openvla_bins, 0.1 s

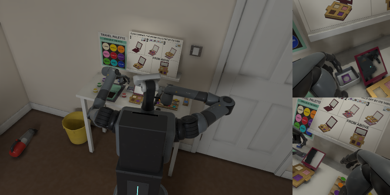R 72 -3 1486, -32 41 85, 19 -85 49, 96, tips 17 -13 121, 29 106 124, 6 107 124, -18 107 121. L -165 -95 1666, 37 82 43, -37 55 -75, 27, tips 17 -16 109, 27 -77 111, 6 -44 75, -13 -40 66. Base. Camera 1021, 6 -79 -61

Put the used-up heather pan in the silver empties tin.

128 128 128 128 128 128 255 128 128 128 128 128 128 128 128 128 128 128 128 117 128 114 142 129 125 129 129 134 130 128 126 129 128 128 128 128 128 128 128 128 128
